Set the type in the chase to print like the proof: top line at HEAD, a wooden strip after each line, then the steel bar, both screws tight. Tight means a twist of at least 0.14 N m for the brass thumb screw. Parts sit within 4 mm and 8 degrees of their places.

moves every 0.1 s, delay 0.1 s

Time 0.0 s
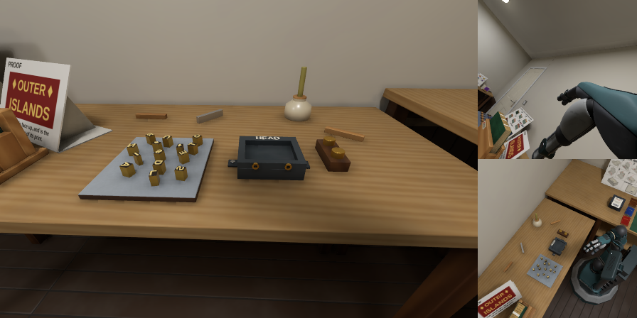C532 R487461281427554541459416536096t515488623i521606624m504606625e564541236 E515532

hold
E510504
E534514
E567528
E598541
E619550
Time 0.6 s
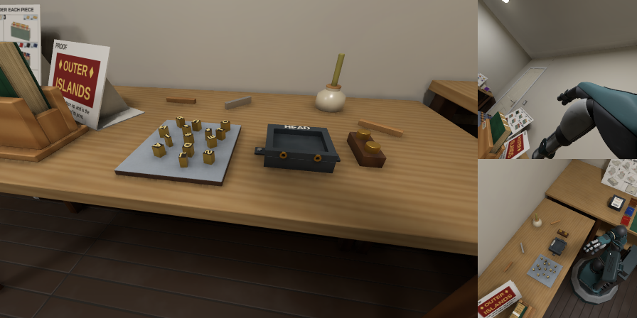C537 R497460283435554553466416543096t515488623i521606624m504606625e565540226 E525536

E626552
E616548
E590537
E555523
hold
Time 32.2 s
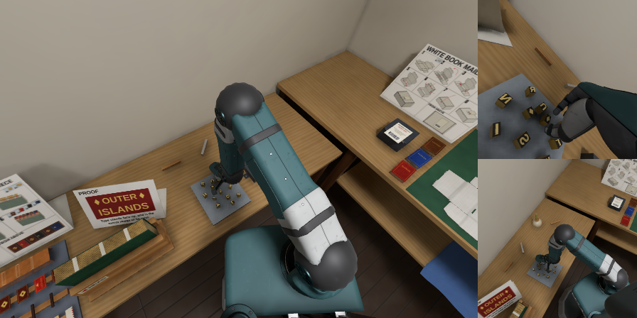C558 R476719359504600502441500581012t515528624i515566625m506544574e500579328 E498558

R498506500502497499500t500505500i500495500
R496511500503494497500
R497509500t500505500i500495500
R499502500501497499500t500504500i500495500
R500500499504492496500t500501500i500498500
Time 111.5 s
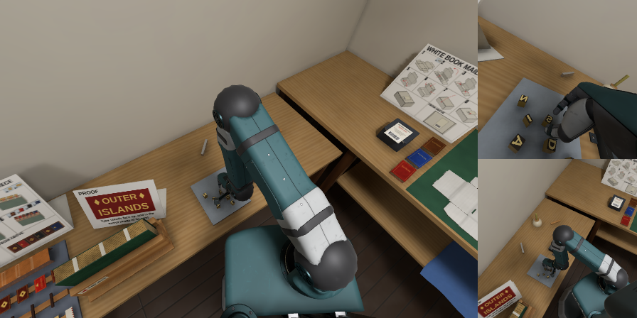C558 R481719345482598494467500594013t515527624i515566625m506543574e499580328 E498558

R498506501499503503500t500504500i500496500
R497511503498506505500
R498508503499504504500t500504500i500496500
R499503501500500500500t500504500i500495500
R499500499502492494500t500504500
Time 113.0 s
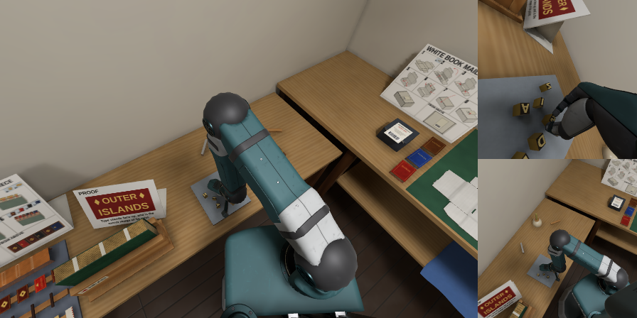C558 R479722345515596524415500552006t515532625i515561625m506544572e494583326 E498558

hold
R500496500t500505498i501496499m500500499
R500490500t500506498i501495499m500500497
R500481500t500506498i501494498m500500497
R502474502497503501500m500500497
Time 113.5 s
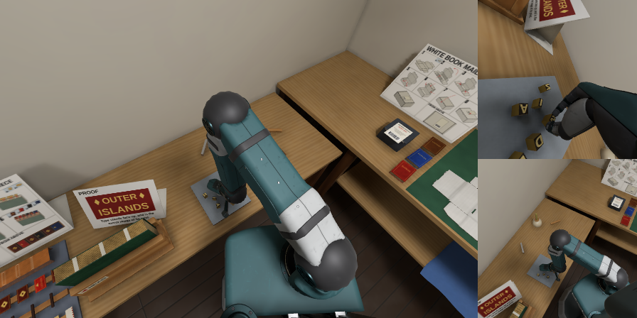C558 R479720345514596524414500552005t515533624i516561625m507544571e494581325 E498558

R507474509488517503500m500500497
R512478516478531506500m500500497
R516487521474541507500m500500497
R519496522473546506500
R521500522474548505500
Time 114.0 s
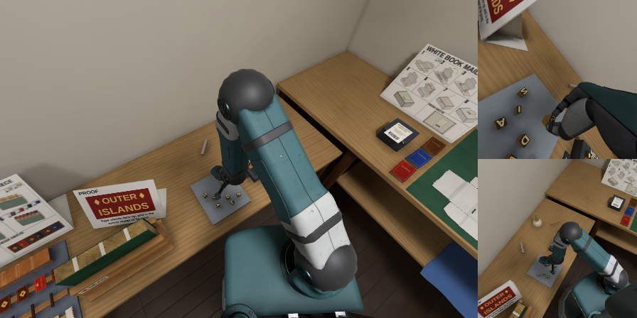C558 R483709350508599485449517585005t515533624i516561625m507544566e507566323 E498558

R522500521476549503500
R524500520477549501500
R525501518479550499500
R524501517480550497500
R524501515481550495500
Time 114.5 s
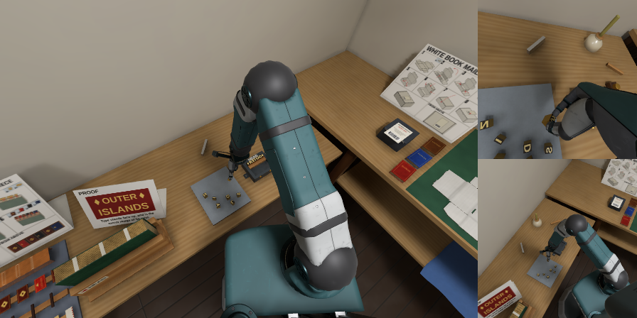C558 R493709359475585454524552582005t515533624i516561625m507544565e515567328 E498558

R524501513482549492500
R522500512483548490500
R521500511483547487500
R520500510483545484500
R519500510484544481500
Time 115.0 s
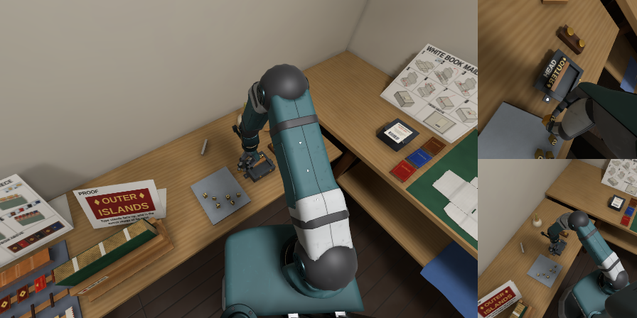C558 R505708367447577464581559508005t515533624i516561625m507544565e522574336 E498558

R518499510485542479500
R518499509485540476500
R517500509486537475500t501506499i500495499m500501499
R513506507490526480500
R508512503494515488500
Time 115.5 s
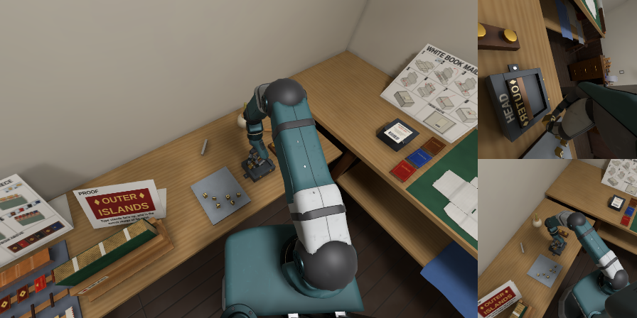C558 R516708373461590480572516432005t515533624i516561625m507544565e526588343 E498558

R503509501497507494500
R500503500
hold
R500500500
R500501500
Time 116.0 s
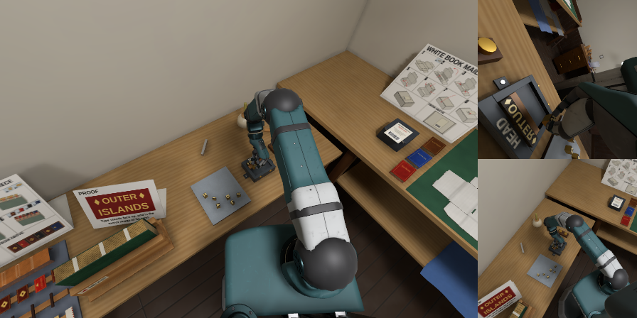C558 R519712374469593479562503422005t515533624i515561625m507545564e526596345 E498558

R498505499499501498500
R496509499497502496500
R497513499
R499514500
R499509500
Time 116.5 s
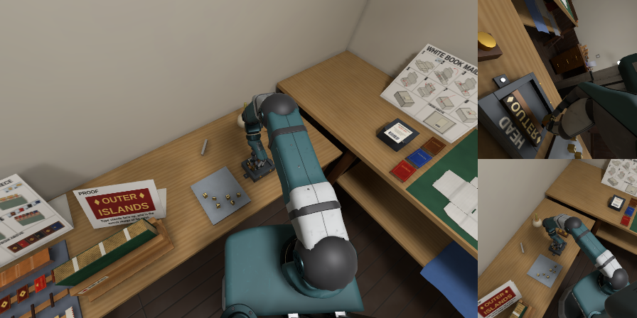C558 R518715373472593477561499421005t515533624i515561625m507545564e525601346 E498558

R498504499501500499500
R497502499
hold
R499500500
hold
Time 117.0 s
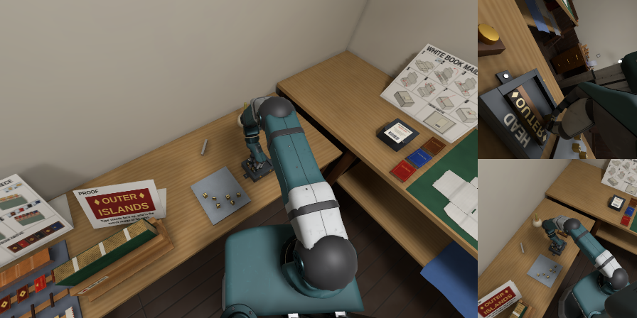C558 R517718373473594478561499421005t515533624i515561625m507545564e524603346 E498558

hold
R500500499t501504499i501495499
Rt500501500i500498500
Rt500499500i500501500
R501498499t500497500i500503500
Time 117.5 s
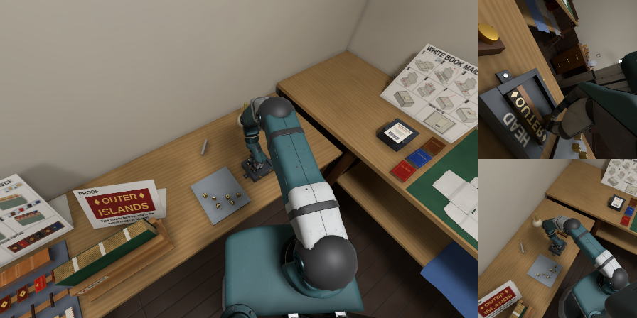C558 R516718373473594478561499421005t516533624i515561626m507545564e524603346 E498558

R501492499t500496500i500504500
R500486500i500503500
R497485498502496504500m500498503
R494487494505489510500t500499500m500498504
R490491490509480516500t500499500m500498505
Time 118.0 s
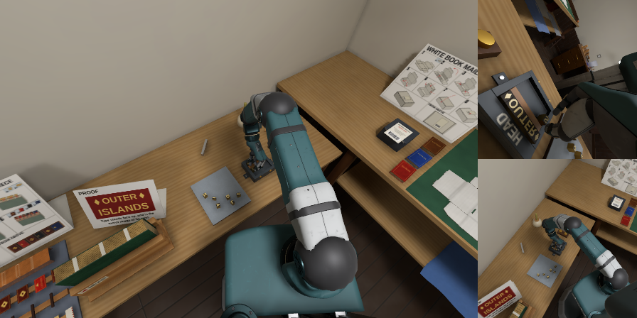C558 R516713372469593479565504424011t515528624i515566626m507543566e524594344 E498558

R487495487512473521500m499501507
R486497486513468522500
R486497486514466520500
R485497486515465518500m500500502
R486497485515464516500
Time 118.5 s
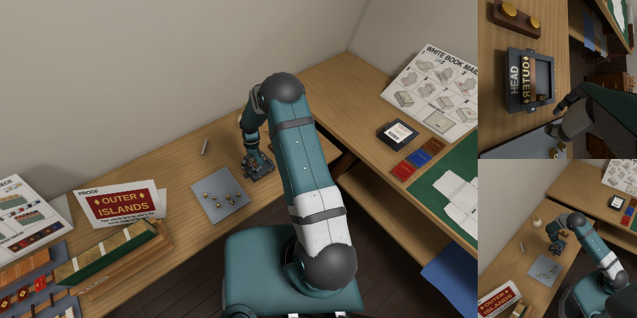C558 R507710365448582476585546474012t515528624i516566626m506544573e522576336 E498558

R486498485515462514500
R486499486516461512500
R486500485517461510500
R486500484518461507500
R486500484518460505500
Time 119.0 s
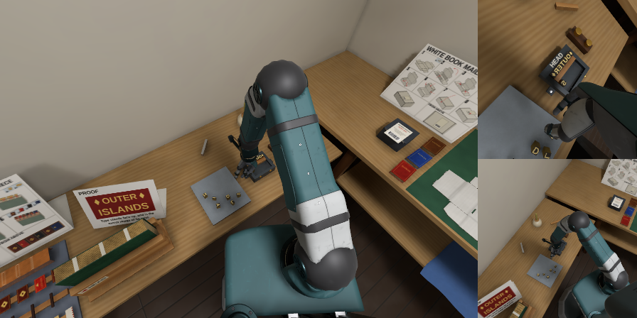C558 R499710356453580462563560549012t515528624i516566626m506543574e518567330 E498558

R486501484519460503500
R486501483520460502500
R486502481521460500500
R486503480522460498500
R486504480523461497500
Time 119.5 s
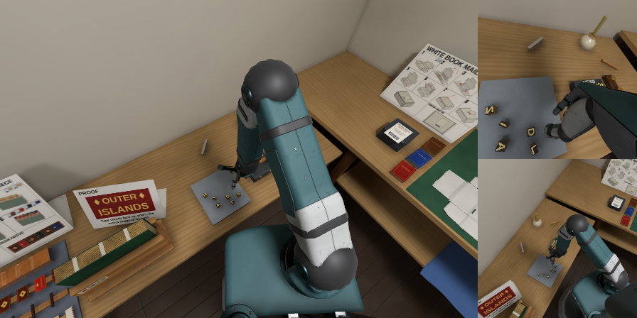C558 R494710348477591466509537592012t515528624i516566626m506543574e513566326 E498558

R486506480523462495500
R488509480522466495500
R492515485516477497500
R495520492508489499500
R497514498503496500500
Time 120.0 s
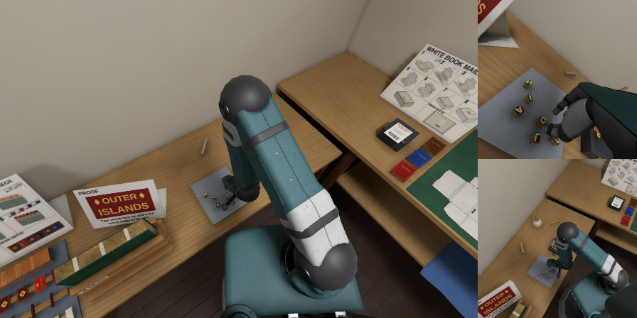C558 R490715339498600497450502587012t515528624i516566626m506543574e502575327 E498558

R499505499
hold
hold
R498506501t500505500i500495500
R497511501499501501500
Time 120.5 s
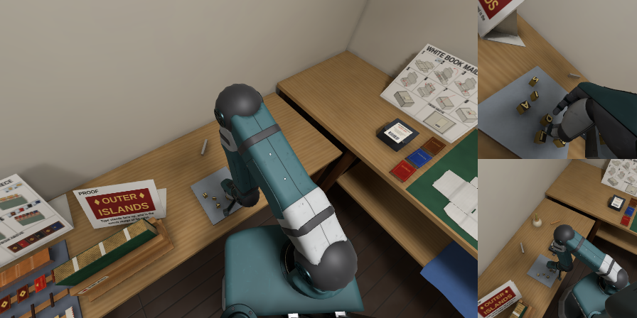C558 R489719339498600499447500585012t515528624i516566626m506543574e500580329 E498558

R497508501t500505500i500494500
R499503500499502501500t500504500i500498500
R501500501497509506500t500501499i500498499
R502501502495518511500m500500499
R503502503494524516500m500500498
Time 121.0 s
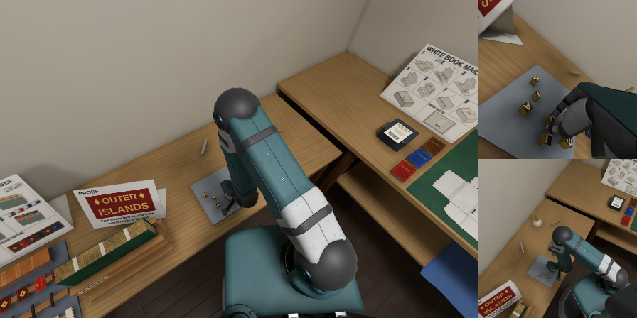C558 R488722339494600497453500588005t515533625i516561626m506543574e499583330 E498558

R504502502495527520500t500501500
R505502501497528524500
R505503500498528527500m500500499
R505504499501525529500
R505504499504521528500
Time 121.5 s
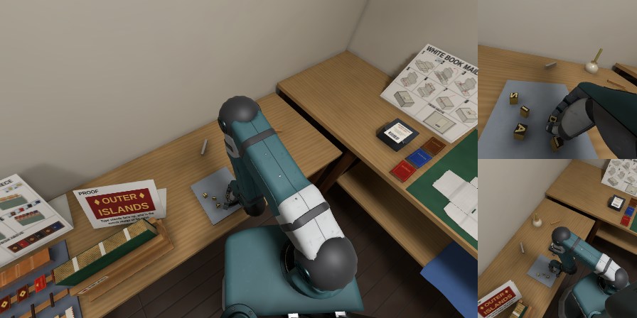C558 R488723340454589501502500600005t515531624i516560625m506544573e500594335 E498558

R503503499503512518500
R501501499501504507500
hold
hold
hold
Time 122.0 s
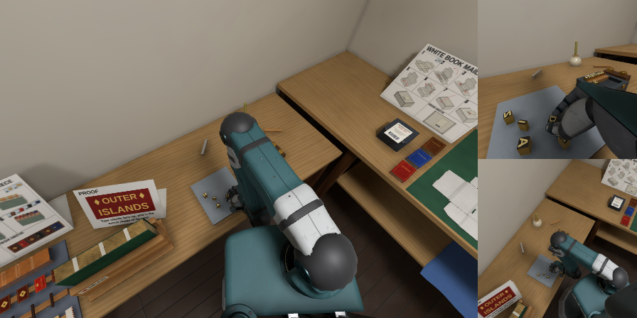C558 R488723340433573515522500598006t515531624i516560625m506544572e500608337 E498558

R501498501t500501500
R501493501t500499500i500501500
R500488500501499499500t500497500i500504500
R499490500504493492500t500496500i500504500
R497495500509485483500i499504500m500500501
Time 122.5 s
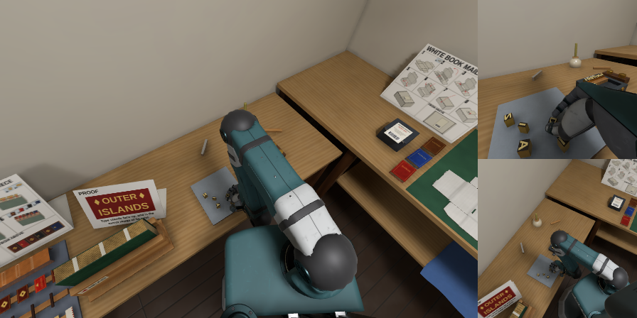C558 R488720340433573515521499598007t515530625i516561625m506544572e500605337 E498558

R495497499514477474500
R495497499517471468500m500500502
R494497498519467466500i500501500
R494499497519466465500i500501500
R494500497519465465500
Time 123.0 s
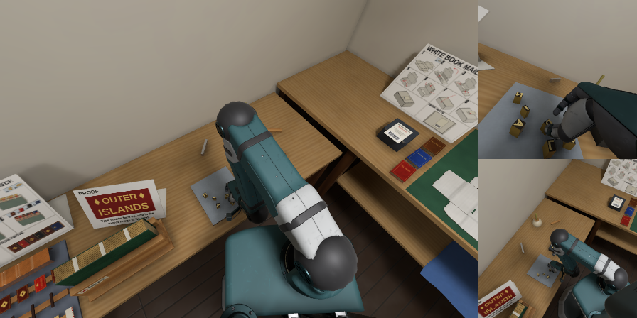C558 R488719340470594516469474592012t515527625i515565625m506544574e498596334 E498558

R495500496520464466500
R496500495521464468500
R496501495520465469500
R497501496517472475500
R498501497512480483500
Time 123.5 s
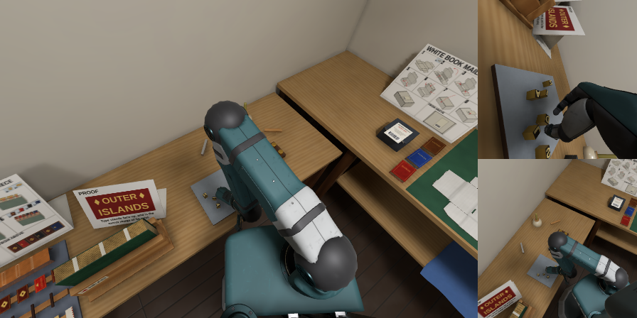C558 R487719339511586551406492534013t515527625i515566625m506544574e492591328 E498558

R499501498506490491500
R500500500502497497500
R500500500
hold
R500501500t500506500i500496501
R500506500
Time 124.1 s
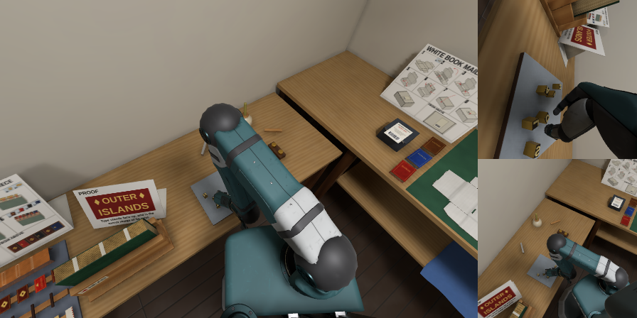C558 R487719339513580559402500520012t515527625i515566625m506544574e491591327 E498558

R499510500t500506500i500495500
R499507500t500505500i501493500
R500502500498502501500t500503500i500498500
R500500502488511504500t501502499i500497499m500500499
R499499505478520507500
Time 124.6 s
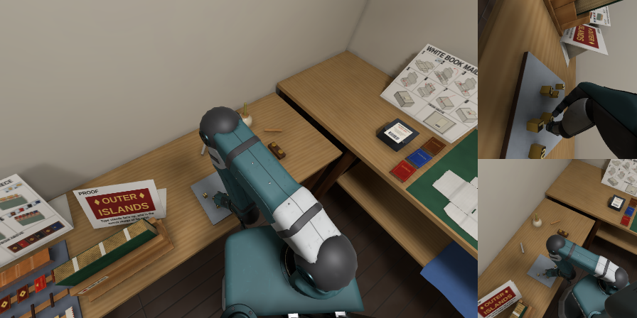C558 R486722339513580558402500521005t514533625i515561627m506544574e490594328 E498558

R500498505477525509500m500500498
R501499504481524509500
R500499502489515506500
hold
hold
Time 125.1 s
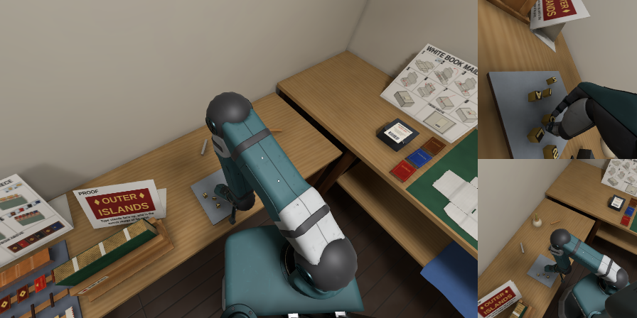C558 R486722339515596522417500556006t515532625i515561626m506544573e495583327 E498558

R500496500t501505499i500497499
R500490501t501506499i501496499m500500498
R500481501500500500500m500500497
R502475503500501500500m500500497
R509475515500505500500
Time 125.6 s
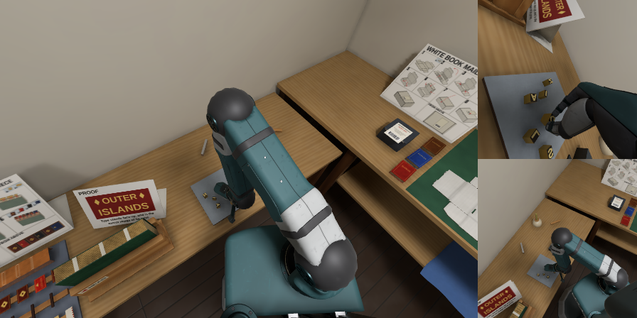C558 R486718339515596522417500556005t515533625i516561626m506544571e497578325 E498558

R518478528499509499500
R526487538499512499500
R532495542499514499500
R537498542499514499500
R541498542499514499500i501494498m500500499
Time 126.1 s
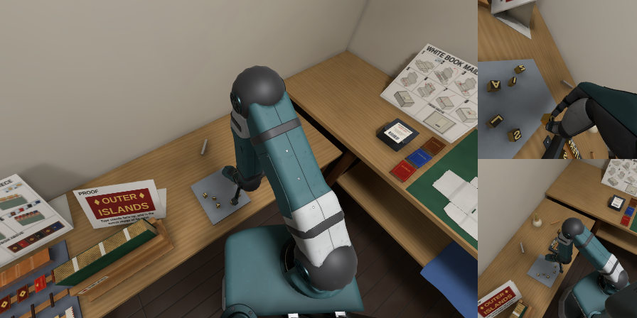C558 R498708357519597516430502572005t515533625i516561626m506544569e514568329 E498558

R544498540499514499500t501506498m500500498
R544500535499513500500i501493498m500500498
R535506525500510500500t501507498m500500497
R522511514500506500500
R511508506
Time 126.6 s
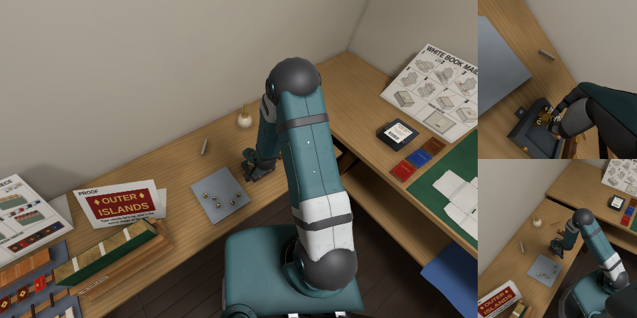C558 R518710374523597510448504585005t516533624i516560626m506544566e527570334 E498558

Rt500506498i500494498
R502500501t500504499i500496499
Rm500500501
Rm500500502
R500501500499498498500
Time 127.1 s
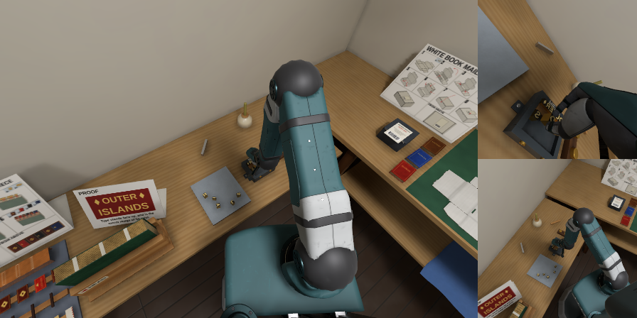C558 R520711375523597509449504586005t515532624i516561626m506544566e528571335 E498558

R500502501499496497500
R500505501
R500508500
R500512500
R500513500
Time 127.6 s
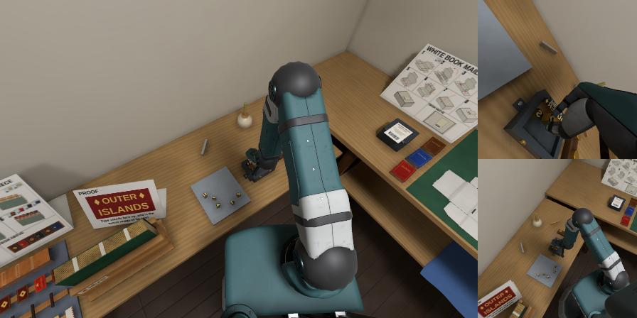C558 R520714375526596509446506584005t515532624i516561626m507544567e527574337 E498558

R499509500
R498504500499500500500
R497502499
hold
R499500500
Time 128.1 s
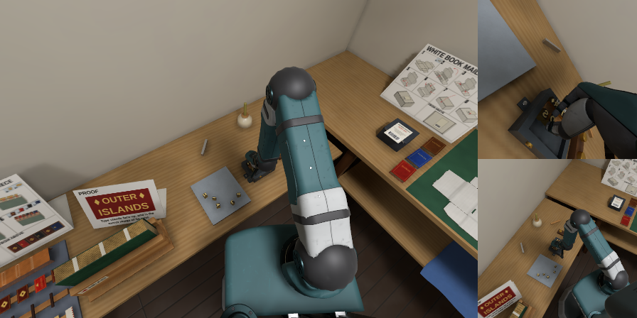C558 R519718375525596509446507584005t515532624i516561626m507544567e527577338 E498558

hold
R499500499500500500500
hold
R500500500
hold
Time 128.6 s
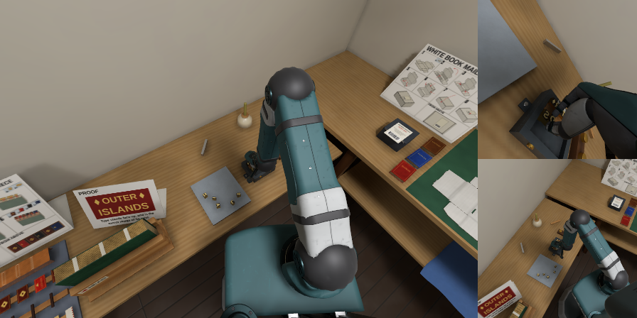C558 R519718375525596509446507584005t515532624i516561626m507544567e526577338 E498558

Rt500502499i500498499
R501499499t499500500i500499500
Rt500498500i500502500
Rt500496500i500504500
R500496500t500495500i499506500m500500502
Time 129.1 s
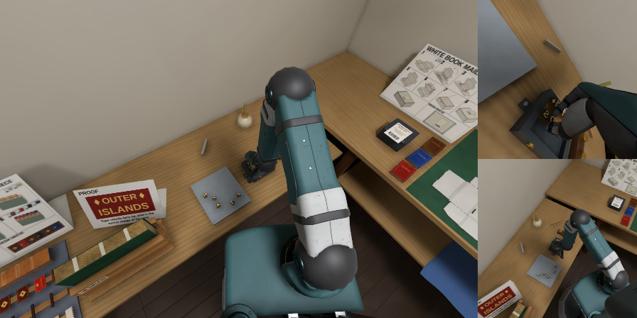C558 R519718375525596509446507584007t515531624i515562626m507544567e527577338 E498558

R500490500t500497500i499504500m500499503
R495485498500500501500m500499504
R487485496500500502500m500499503
R474489492499499504500m500500502
R459496486498498506500m500500502
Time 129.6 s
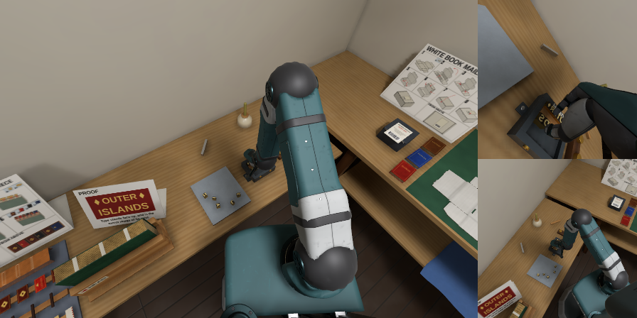C558 R516712374524597509446506584013t515527624i515567626m507543571e525572335 E498558

R451499482498498507500
R449500478498498508500m500501502
R449500474498497508500
R450501471497497508500
R452501468496498508500
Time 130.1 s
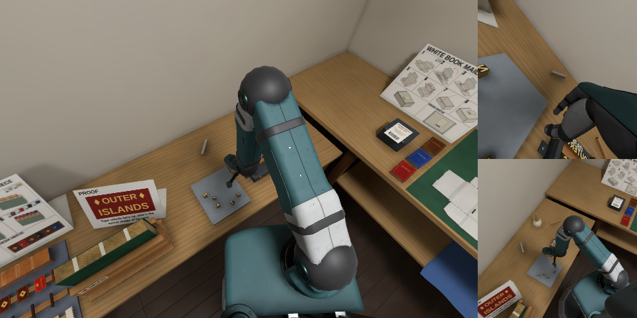C558 R491711364511599506442502581013t515527624i515567626m507544574e511571329 E498558

R454501466496498507500
R456502465496497507500
R460505464495497507500
R469511470496498505500
R482518482498499503500
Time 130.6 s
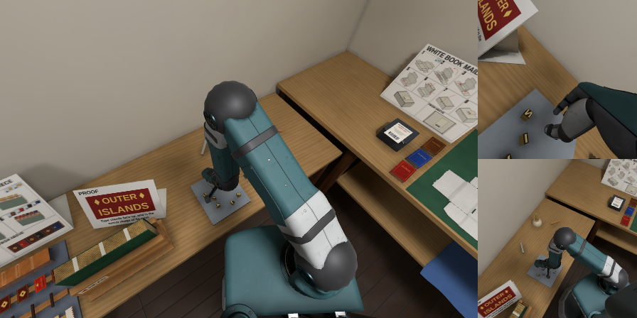C558 R468713346498600498438500579013t515527624i515567626m507544574e495572320 E498558

R492516491499500502500
R497508496
hold
hold
hold
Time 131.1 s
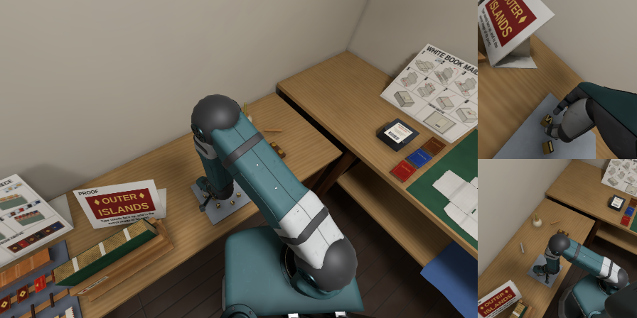C558 R463719340495600496437500578013t515527624i515567626m507544574e489578319 E498558

R498506501500499500500t500505500i501493500
R496511501500498499500
R497508500t500505500i501493500
R499502500501498499500t500505500i500498499
R500500499505491496500t500501500i500497499m500500499
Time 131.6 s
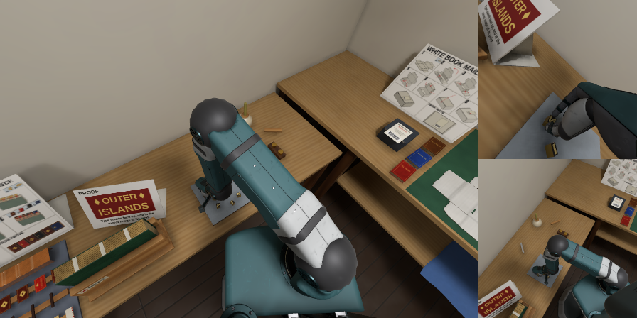C558 R462722341496600496436500577006t515531625i516561626m507544574e488581320 E498558

R499501498509483492500
R498501498512476489500t500500499m500500498
R498501497515473488500
R499501495518472490500
R500502495521472491500
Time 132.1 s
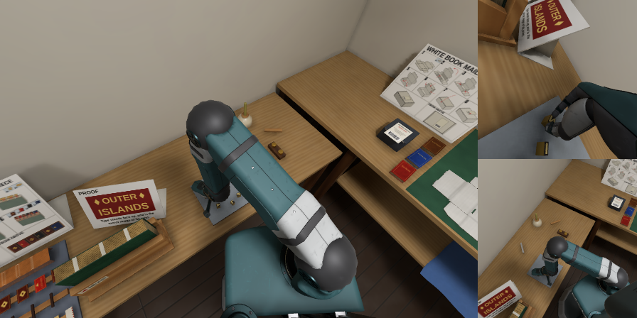C558 R461722341509598516414500551007t515530624i516560626m507544573e486581318 E498558

R500503495522474493500
R500503496520479495500
R501502497512488497500
hold
R500500500
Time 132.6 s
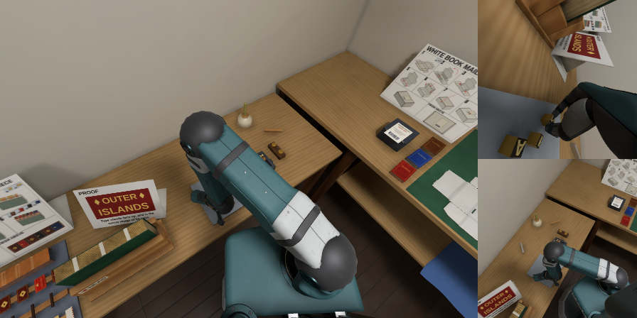C558 R461722340506585552401501511007t515530624i516560626m507544572e482587317 E498558

hold
R500499500t500504499i500497499
R500496500t501507498i501494498m500500497
R500491500t501508498
R500482500m500500497
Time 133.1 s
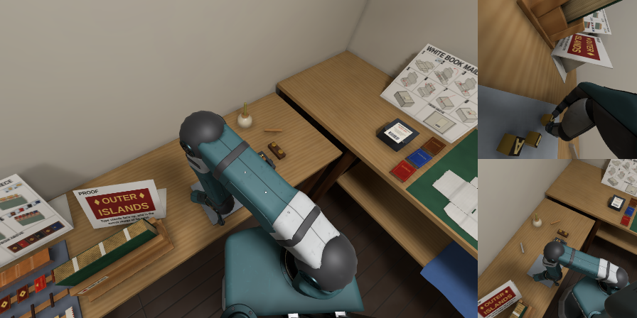C558 R461721340506585552401500511006t515531624i516559625m507544571e482587317 E498558

R503475502500501500500m500500497
R512474513499505500500m500500497
R523477526498510500500m500500497
R532486534497514500500m500500497
R538495537497516501500
